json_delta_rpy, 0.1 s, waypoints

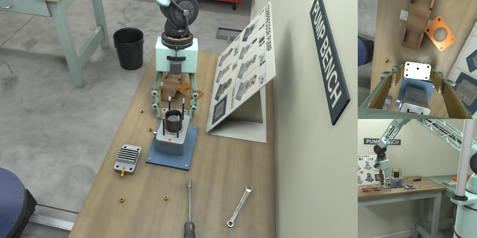R 888 291 27, 2 -17 -98, 99 17 -1, 89. Base. Camera 1027 -374 725, -12 67 -74, 98 20 2

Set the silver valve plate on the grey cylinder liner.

{"arm": {"position": {"x": 0.5, "y": -0.1, "z": 84.6}, "rotation": {"roll": 0.1, "pitch": 0.1, "yaw": 0.2}, "grip": 0.45}, "base": {"forward": 0.4, "left": 0.0, "turn_left": 0.0}}
